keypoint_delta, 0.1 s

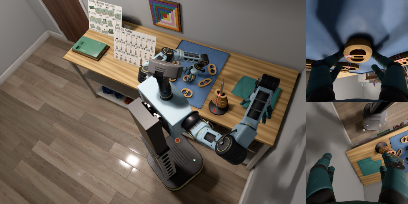R 338 1013 513, 0 100 0, -59 0 80, 112, tips 19 -66 131, 19 66 131, -19 66 131, -19 -66 131. L 41 1474 1085, -58 81 -5, 8 0 -100, 57, tips 18 38 131, 19 -35 131, -19 -44 131, -19 45 131. Base. Camera 1504, -14 85 51, 99 16 0

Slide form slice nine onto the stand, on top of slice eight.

R500500500500500500500500500i500500500m500500500 L500500500499500516501500484t501495500i500510500m500500500r500500500 B500500500
